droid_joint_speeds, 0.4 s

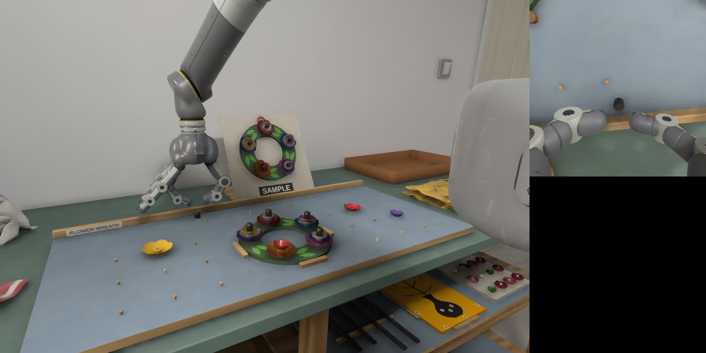R joints -2 68 4 59 -21 62 -81, 765 45 58, -1 0 -100, 34 94 0, 23, tips 0 -24 158, 30 125 157, 0 22 160, -30 125 157. Torso joints 812. Base. Camera 79 352 327, 77 -58 -27, -60 -80 0

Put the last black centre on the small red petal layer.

[0.01, 0.03, 0.02, -0.03, -0.01, 0.00, -0.08, 0.85, 0.000, 0.000, 0.000, 0.000, 0.000, 0.000, 0.000, 0.000, 0.000, 0.000, 0.000, 0.000, 0.000, 0.000, 0.000, 0.000]
